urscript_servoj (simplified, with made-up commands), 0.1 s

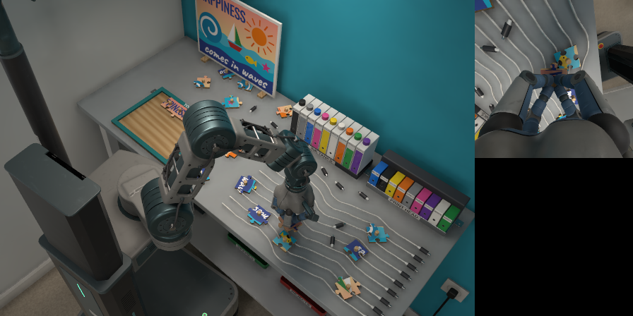R joints 110 -74 18 118 0 43 -144, 278 -358 70, 0 0 -100, -30 95 0, 6, tips 0 -13 157, 13 0 157, 0 13 157, -13 0 157. Torso joints 563. Base. Camera -429 -682 1270, 51 37 -77, 60 -80 1
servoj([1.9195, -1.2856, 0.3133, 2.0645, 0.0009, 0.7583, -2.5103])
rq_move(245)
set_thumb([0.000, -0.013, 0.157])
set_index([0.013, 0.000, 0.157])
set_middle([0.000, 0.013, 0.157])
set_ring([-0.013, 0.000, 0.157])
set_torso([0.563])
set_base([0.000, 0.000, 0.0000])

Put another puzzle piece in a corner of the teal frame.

servoj([1.8947, -1.4627, 0.2521, 2.1536, -0.0012, 0.7386, -2.3426])
rq_move(255)
set_thumb([0.000, -0.002, 0.151])
set_index([-0.003, 0.000, 0.148])
set_middle([0.000, -0.003, 0.148])
set_ring([0.001, 0.000, 0.149])
set_torso([0.562])
set_base([0.000, 0.000, 0.0002])
